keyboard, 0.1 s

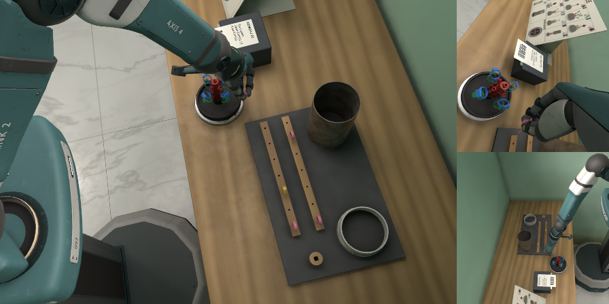R -33 817 454, 11 95 -31, 35 25 90, 0, tips 15 42 124, 24 51 125, 6 54 125. Base. Camera 945, -8 93 36, 100 8 0

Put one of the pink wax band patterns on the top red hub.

> a4 r2 w10 k2 q4
